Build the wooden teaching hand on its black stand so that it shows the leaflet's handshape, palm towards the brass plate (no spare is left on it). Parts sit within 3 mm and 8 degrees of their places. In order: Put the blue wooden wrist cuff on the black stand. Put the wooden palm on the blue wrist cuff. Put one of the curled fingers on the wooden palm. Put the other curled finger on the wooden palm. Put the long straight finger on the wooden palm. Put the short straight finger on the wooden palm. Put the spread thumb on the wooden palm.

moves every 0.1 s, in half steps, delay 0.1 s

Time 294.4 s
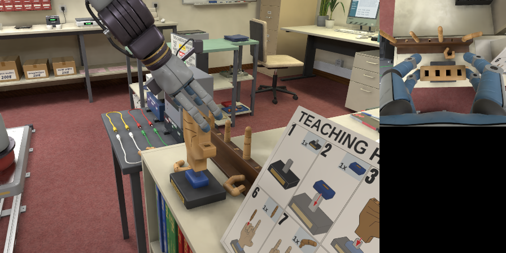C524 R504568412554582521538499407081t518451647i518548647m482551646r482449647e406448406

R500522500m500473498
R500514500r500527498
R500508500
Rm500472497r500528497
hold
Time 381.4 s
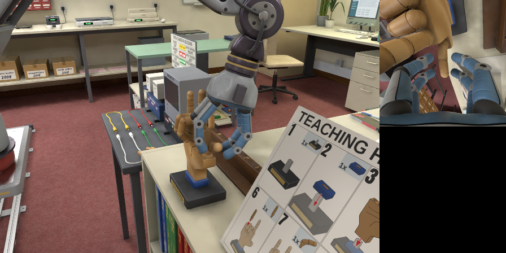C524 R511575389471595489595530508033t518476646i518524647m482524647r482476647e445473403

R504452492t500491500i500509500m500509500r500491500
R501440480t500489500i500511500m500511500r500489500
R497432466t500491500i500509500m500509500r500491500
R492422452i500506500m500506500
R490418444t500498500
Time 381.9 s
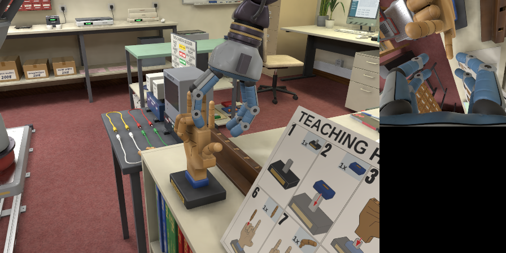C524 R511560385471595489595530508055t518464646i518535647m482535647r482465647e441469402

R490426444r500498500
R492446450
R492466460
R495484472
R497494486
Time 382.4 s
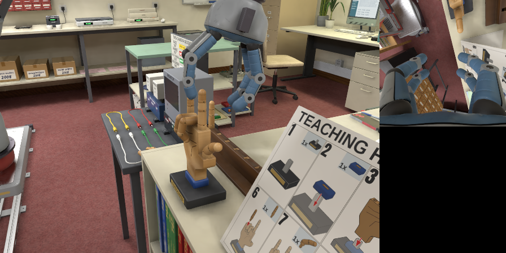C524 R509543371471595489595530508059t518462646i518538647m482538647r482462647e436466397

hold
hold
hold
hold
hold
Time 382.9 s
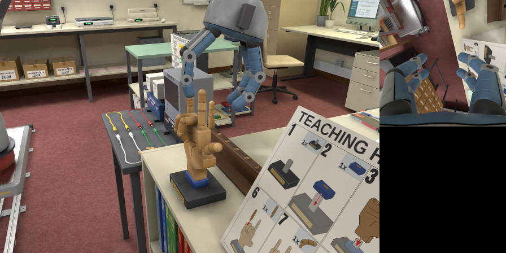C524 R508542370471595489595530508059t518462646i518538647m482538647r482462647e436466396

hold
hold
hold
hold
